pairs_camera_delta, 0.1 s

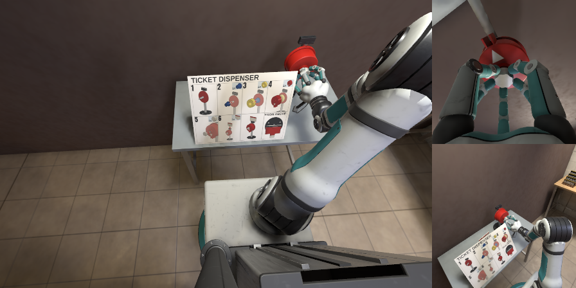R 388 -302 717, -6 -88 47, -17 -45 -88, 35, tips 0 -25 145, 25 -8 145, 15 20 146, -16 20 146, -24 -7 145. Base. Camera 692, 0 -47 -88

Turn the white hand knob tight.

position x=-1 y=+0 z=+0 rotation rx=+1.0 ry=+15.0 rz=-8.0 grip=+12 thumb thumb_x=+0 thumb_y=-7 thumb_z=+1 index index_x=+6 index_y=-2 index_z=+1 middle middle_x=+4 middle_y=+6 middle_z=+1 ring ring_x=-3 ring_y=+6 ring_z=+1 little little_x=-6 little_y=-2 little_z=+1
